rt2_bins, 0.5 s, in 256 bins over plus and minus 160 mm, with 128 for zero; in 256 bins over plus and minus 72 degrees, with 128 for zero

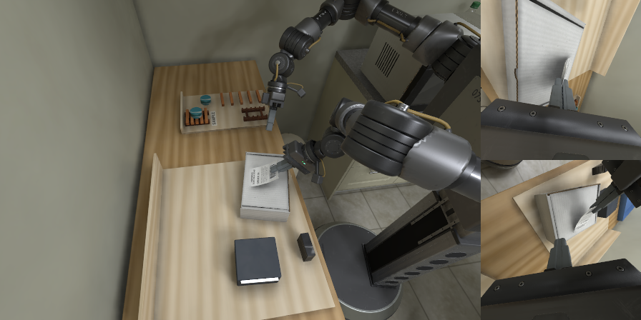R 582 -189 1079, 11 62 -78, -9 79 61, 0. L 556 -29 1046, 69 0 -72, 72 1 69, 0. Base. Camera 634 435 1680, 5 -61 -79, -100 -9 1

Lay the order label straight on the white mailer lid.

0 128 128 128 128 128 128 255 122 128 106 128 132 128 255 128 128 128
